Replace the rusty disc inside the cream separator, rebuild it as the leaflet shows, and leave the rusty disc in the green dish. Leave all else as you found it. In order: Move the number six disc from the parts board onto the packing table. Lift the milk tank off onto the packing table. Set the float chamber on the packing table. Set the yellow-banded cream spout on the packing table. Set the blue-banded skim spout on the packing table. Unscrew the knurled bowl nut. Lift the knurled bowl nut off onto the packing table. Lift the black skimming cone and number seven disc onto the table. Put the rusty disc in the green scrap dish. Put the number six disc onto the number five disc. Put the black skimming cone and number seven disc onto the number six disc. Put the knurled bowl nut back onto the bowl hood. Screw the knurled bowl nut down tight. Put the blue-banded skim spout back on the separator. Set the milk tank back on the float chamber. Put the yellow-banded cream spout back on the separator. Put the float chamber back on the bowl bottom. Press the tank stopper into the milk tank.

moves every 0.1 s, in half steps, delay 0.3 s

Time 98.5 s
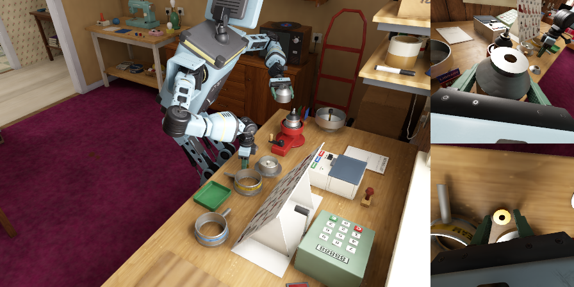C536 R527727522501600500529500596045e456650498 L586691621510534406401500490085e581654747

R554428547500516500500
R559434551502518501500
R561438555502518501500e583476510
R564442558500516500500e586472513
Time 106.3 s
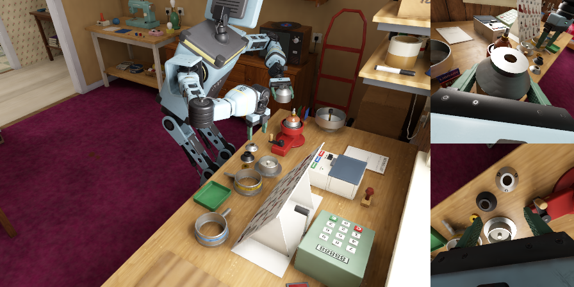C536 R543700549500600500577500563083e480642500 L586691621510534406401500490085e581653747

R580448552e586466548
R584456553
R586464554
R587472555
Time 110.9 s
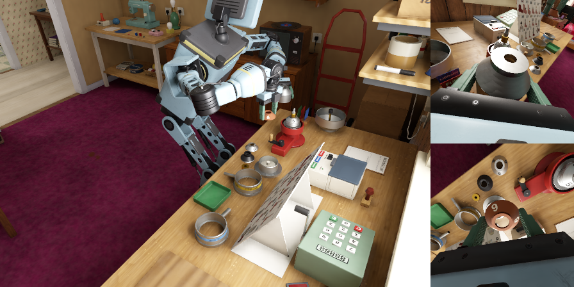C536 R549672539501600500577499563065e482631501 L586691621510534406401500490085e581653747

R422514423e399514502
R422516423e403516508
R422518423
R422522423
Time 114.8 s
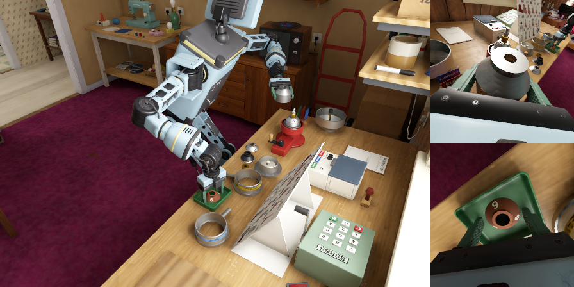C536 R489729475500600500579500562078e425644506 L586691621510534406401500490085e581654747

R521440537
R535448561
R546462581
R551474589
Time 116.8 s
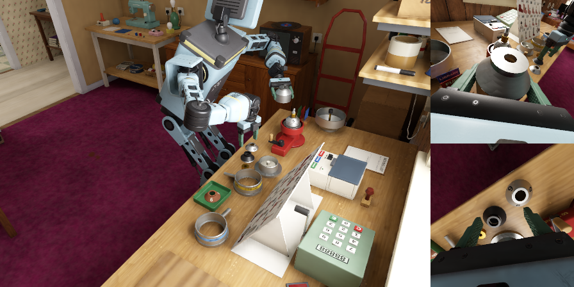C536 R533715554500600500578500563083e479646500 L586691621510534406401500490085e581654747

hold
hold
hold
R497522501
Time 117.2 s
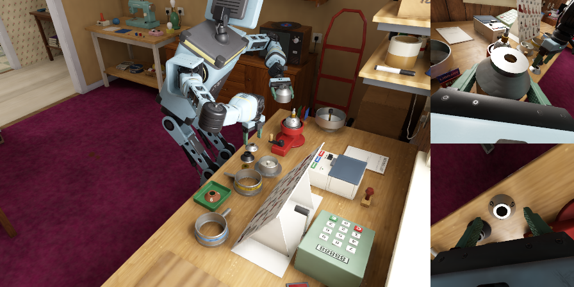C536 R538720563500600500578500563083e491650503 L586691621510534406401500490085e581654747

R497542501
R497544501
R500534500
R500524500
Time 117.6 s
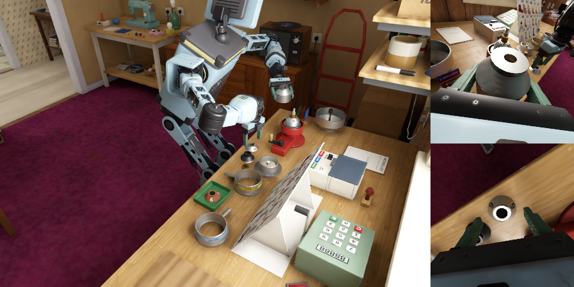C536 R538723563500600500578500563083e490651503 L586691621510534406401500490085e581654747

R500516500
hold
hold
hold
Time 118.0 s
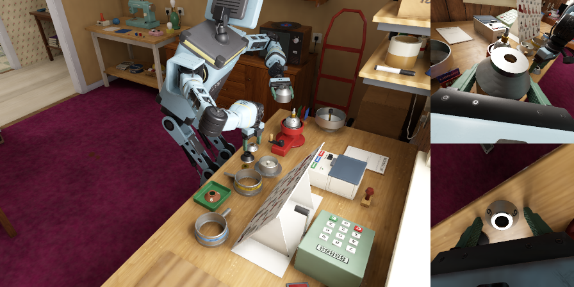C536 R538730563500600501578500563083e491655504 L586691621510534406401500490085e581654747

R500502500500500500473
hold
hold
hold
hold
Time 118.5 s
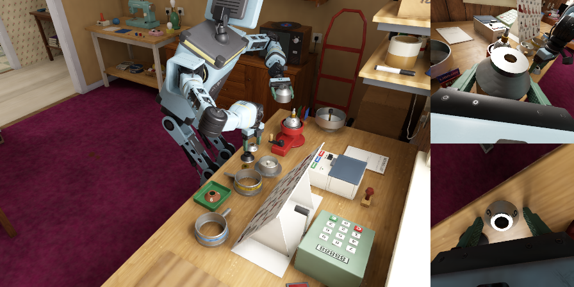C536 R538730563501600501578499563073e491655504 L586691621510534406401500490085e581654747

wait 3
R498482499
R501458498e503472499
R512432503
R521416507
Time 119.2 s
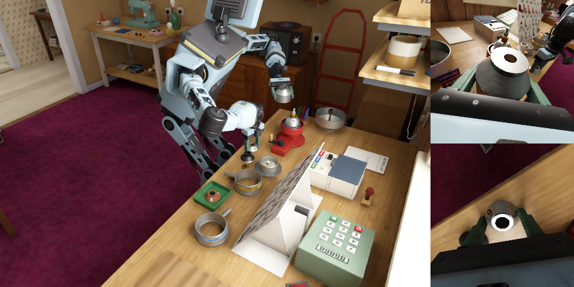C536 R538730563500600501578499563065e491655504 L586691621510534406401500490085e581654747

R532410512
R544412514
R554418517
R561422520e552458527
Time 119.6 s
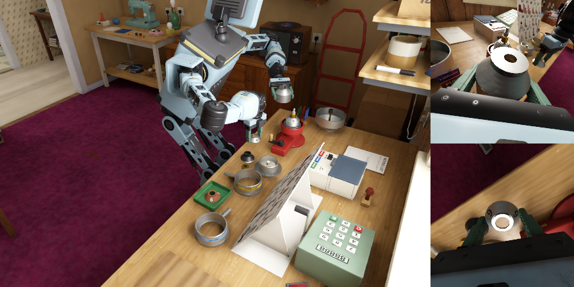C536 R541715564500600501578499563066e492648504 L586691621510534406401500490085e581653747

R567428522e556456533
R571434522
R575440523
R580446526
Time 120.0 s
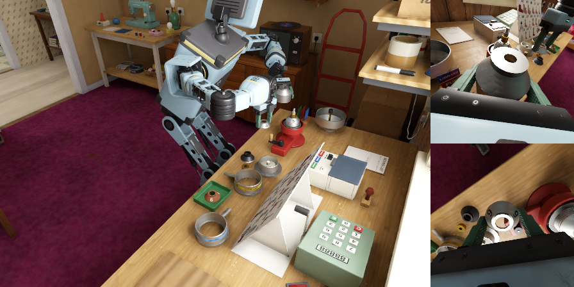C536 R553697568500600501578500563065e501639508 L586691620510534406401500490085e581654747

R585452526498500499500
R587458526
R582470527
R575482523e548488555
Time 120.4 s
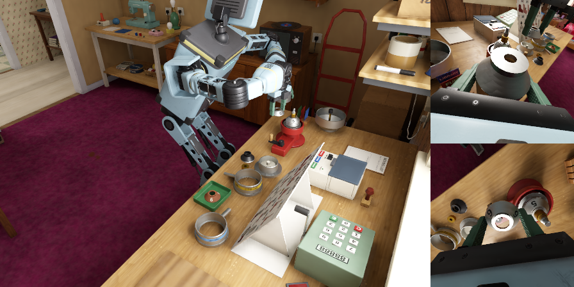C536 R570684573500600501578500563065e513632517 L586691620510534406401500490085e581653747

R556500517e531492539
R533514510e515506520
R512514503e508508508
hold
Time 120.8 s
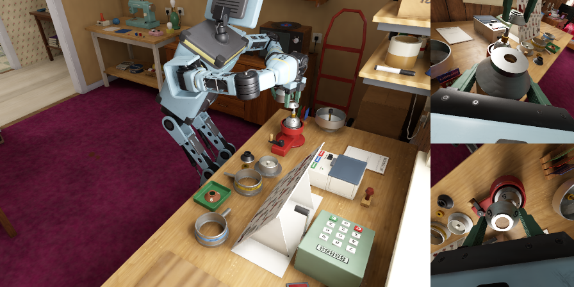C536 R587678579499600500578500563065e526629529 L586691621510534406401500490085e581653747

hold
hold
R500528500
R500554500
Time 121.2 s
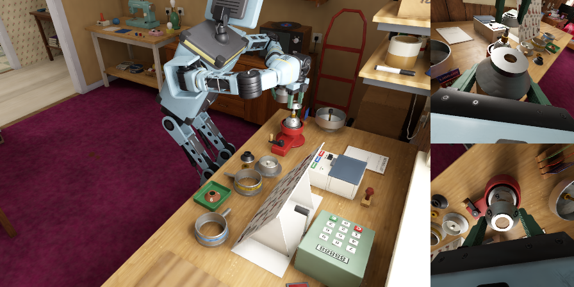C536 R589680580500600500578500563065e528630532 L586691620510534406401500490085e581653747

R500566500
R500562500
R500550500
R500534500
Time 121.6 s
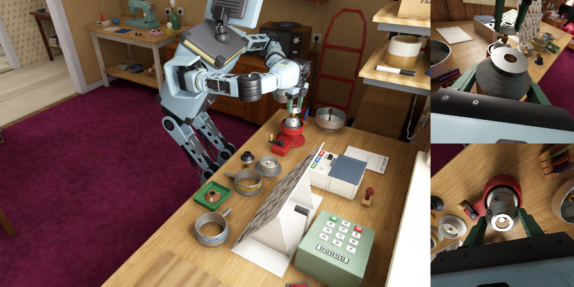C536 R589688580500600500578500563065e528633532 L586691621510534406401500490085e581654747

R500522500e500504500
R500516500
hold
hold
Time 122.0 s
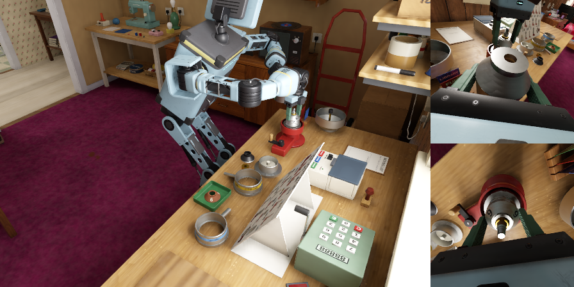C536 R589698580500600500578500563065e529639531 L586691621510534406401500490085e581653747

R500500500
hold
R500500500500500500515
hold
hold
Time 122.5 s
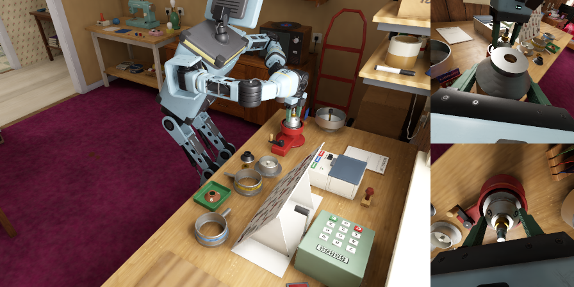C536 R589699580500600500578500563065e529639532 L586691621510534406401500490085e581653747

hold
R500496500
R500476500
R498452499500500500503
R490430493
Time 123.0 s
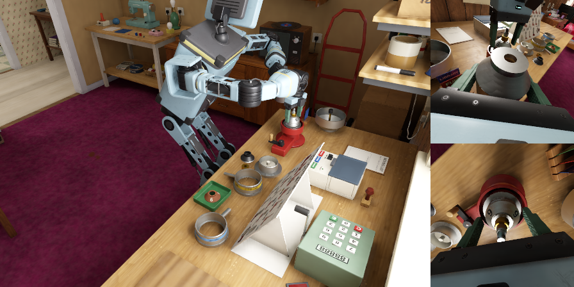C536 R589699580500600500578500563080e529639532 L586691621510534406401500490085e581653747

R478420486
R457430473e465458465
R436452457
R420482448
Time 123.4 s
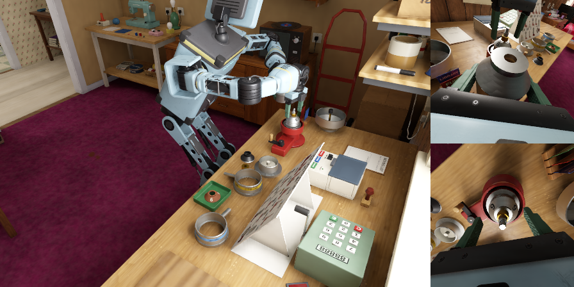C536 R588690579500600500578500563083e528635531 L586691621510533406401500490085e581653747

R413504443
R413524443
R415534444e418516443
R416544447
